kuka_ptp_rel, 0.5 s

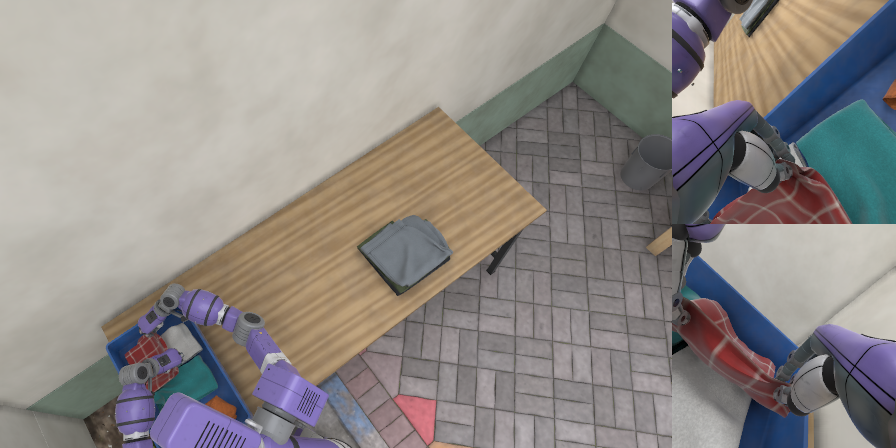R joints 81 27 -30 57 78 -69 -63, 674 -183 132, 22 13 -97, 43 88 21, 0, tips 16 45 122, 23 57 126, 3 54 125, -12 49 122. L joints 98 5 -71 64 89 -74 -68, 533 -112 132, 21 2 -98, 45 89 11, 0, tips 13 -45 122, 21 -56 125, 4 -56 126, -12 -51 122. Torso joints 425. Base. Camera -213 -104 1983, 22 -37 -90, -90 -43 -5

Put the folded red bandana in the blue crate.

R: PTP_REL {A1 -3.31, A2 2.16, A3 1.09, A4 -0.63, A5 1.20, A6 -0.01, A7 -3.84}
L: PTP_REL {A1 -2.60, A2 -4.24, A3 -1.77, A4 -3.02, A5 -2.62, A6 2.77, A7 1.03}
